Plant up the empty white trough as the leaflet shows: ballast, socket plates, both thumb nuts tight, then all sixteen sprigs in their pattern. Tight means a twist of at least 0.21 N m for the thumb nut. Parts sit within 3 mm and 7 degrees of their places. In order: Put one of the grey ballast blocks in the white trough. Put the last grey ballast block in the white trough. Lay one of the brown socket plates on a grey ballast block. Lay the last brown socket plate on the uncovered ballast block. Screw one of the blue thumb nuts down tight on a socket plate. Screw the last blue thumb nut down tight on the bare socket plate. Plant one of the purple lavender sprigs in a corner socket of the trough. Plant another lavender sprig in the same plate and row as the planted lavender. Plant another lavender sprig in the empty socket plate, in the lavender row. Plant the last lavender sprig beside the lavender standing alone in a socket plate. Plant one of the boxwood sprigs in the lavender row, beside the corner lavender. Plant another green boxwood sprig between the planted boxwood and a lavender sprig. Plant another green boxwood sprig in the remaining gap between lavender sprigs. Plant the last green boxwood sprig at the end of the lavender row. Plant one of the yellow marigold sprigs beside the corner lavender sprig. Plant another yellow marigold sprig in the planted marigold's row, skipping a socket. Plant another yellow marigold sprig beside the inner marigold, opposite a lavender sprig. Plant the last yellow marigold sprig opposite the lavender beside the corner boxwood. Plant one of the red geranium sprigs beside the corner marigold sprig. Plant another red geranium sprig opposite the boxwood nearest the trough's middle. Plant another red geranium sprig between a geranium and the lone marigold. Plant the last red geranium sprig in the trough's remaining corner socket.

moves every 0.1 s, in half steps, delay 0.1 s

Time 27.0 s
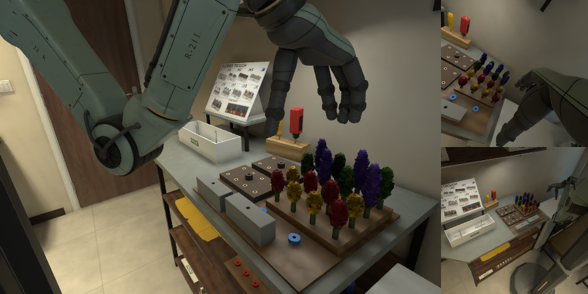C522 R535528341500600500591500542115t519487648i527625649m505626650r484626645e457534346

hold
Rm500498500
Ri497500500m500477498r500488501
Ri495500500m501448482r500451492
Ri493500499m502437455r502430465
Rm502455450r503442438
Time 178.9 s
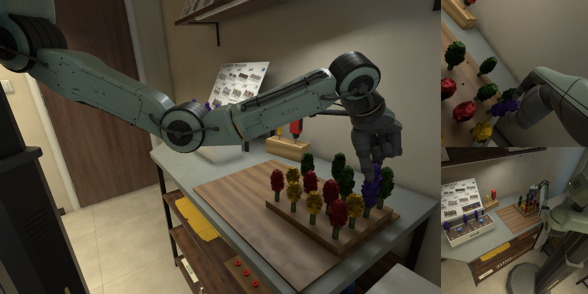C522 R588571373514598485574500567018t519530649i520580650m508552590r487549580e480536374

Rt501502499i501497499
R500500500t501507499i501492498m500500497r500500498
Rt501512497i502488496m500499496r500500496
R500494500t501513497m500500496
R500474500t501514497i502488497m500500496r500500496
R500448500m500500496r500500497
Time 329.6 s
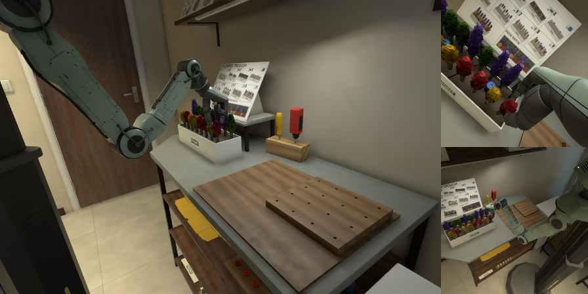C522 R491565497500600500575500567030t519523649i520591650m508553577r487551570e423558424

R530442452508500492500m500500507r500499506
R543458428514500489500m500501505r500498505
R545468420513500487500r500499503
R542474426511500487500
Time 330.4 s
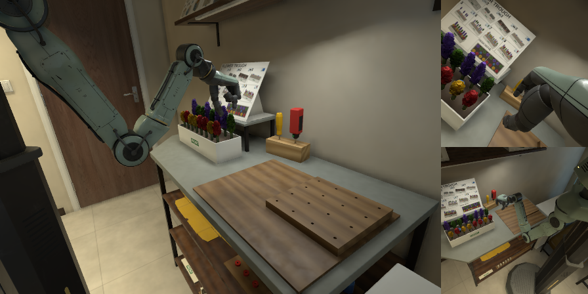C522 R505547475515598514573479565034t519519649i520593650m508553589r487548580e427560412

hold
hold
hold
hold
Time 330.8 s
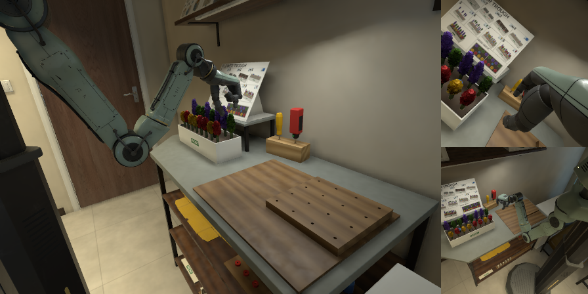C522 R505547474515598514573479565034t519519649i520593650m508553589r487548580e427560412

hold
hold
hold
hold
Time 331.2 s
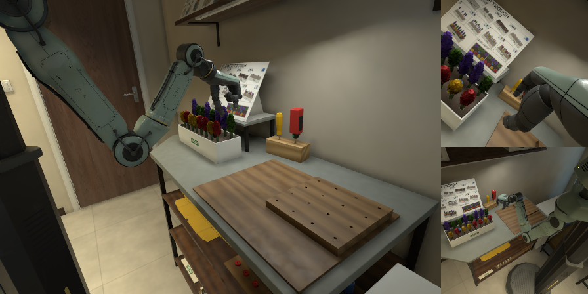C522 R505547474515598514573479565034t519519649i520593650m508553589r487548580e427560412

hold
hold
hold
hold
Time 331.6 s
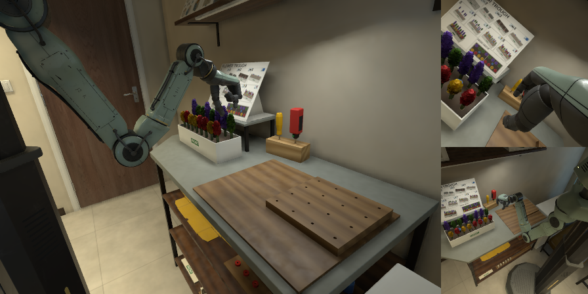C522 R505547474515598514573479565034t519519649i520593650m508553589r487548580e427560412

done
